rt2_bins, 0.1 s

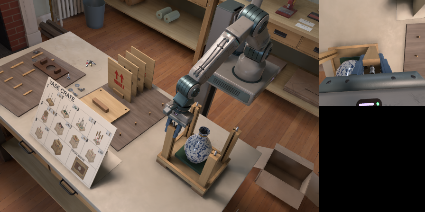R 25 -626 220, 0 -20 -98, -100 0 0, 34. Base. Camera 380 -1308 1095, -39 61 -70, 76 63 13

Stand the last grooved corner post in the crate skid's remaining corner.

0 128 128 128 128 128 128 126 128 128 128
